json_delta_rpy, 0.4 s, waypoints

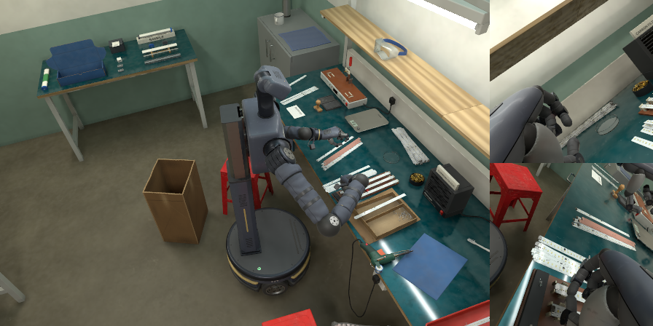R 402 -148 796, 1 5 -100, -7 100 5, 0, tips 18 38 106, 20 52 108, 6 44 68, -10 41 61, -21 40 55. L 469 102 892, 70 -11 -71, -70 12 -70, 8, tips 17 -31 107, 18 -63 108, 7 -44 74, -10 -40 66, -21 -39 59. Base. Camera -104 -1379 2293, 1 72 -70, 99 -11 -10

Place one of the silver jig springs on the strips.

{"right": {"position": {"x": 23.0, "y": 18.8, "z": 2.6}, "rotation": {"roll": -0.8, "pitch": -0.7, "yaw": 24.3}, "thumb": {"thumb_x": -0.1, "thumb_y": 1.6, "thumb_z": -0.9}, "index": {"index_x": -0.4, "index_y": -0.7, "index_z": -0.7}, "middle": {"middle_x": 0.0, "middle_y": 0.0, "middle_z": 0.4}, "ring": {"ring_x": -0.1, "ring_y": 0.2, "ring_z": -0.3}, "little": {"little_x": 0.3, "little_y": 0.0, "little_z": 0.0}}, "left": {"position": {"x": 0.5, "y": -0.2, "z": 0.0}, "thumb": {"thumb_x": 0.0, "thumb_y": 0.7, "thumb_z": 0.0}, "index": {"index_x": 0.1, "index_y": 1.4, "index_z": 0.2}, "middle": {"middle_x": 0.0, "middle_y": -0.1, "middle_z": 0.2}, "ring": {"ring_x": -0.1, "ring_y": -0.3, "ring_z": -0.6}, "little": {"little_x": -0.4, "little_y": 0.1, "little_z": 0.0}}, "base": {"forward": 0.1, "left": 0.0, "turn_left": 0.0}}
